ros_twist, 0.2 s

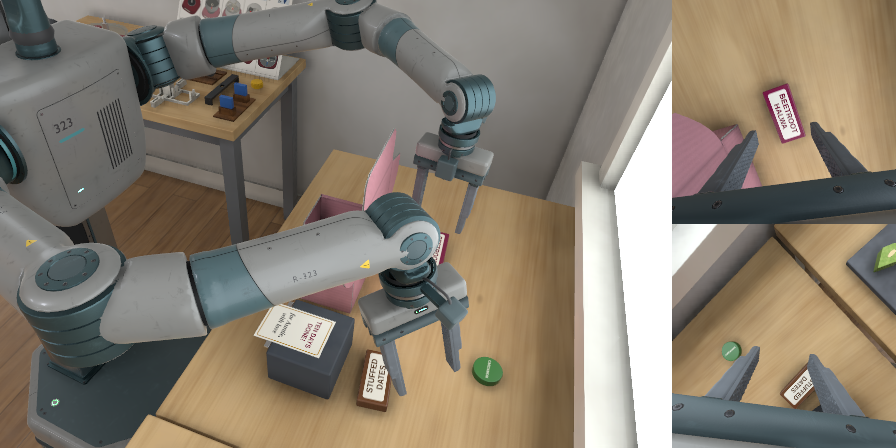R 817 -128 933, 27 3 -96, -69 -69 -22, 74. L 737 232 915, -1 0 -100, 100 -7 -1, 80. Base. Camera 839 -560 1564, -28 70 -66, 91 41 5

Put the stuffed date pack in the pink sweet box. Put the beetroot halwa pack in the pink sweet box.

right_twist: {linear: {x: -0.152, y: 0.087, z: -0.110}, angular: {x: 0.01, y: 0.55, z: -1.38}}
right_gripper: {position: 0.074}
left_twist: {linear: {x: 0.006, y: 0.020, z: -0.049}, angular: {x: 0.00, y: 0.00, z: 0.35}}
left_gripper: {position: 0.080}
cmd_vel: {linear: {x: 0.000, y: 0.000}, angular: {z: 0.00}}
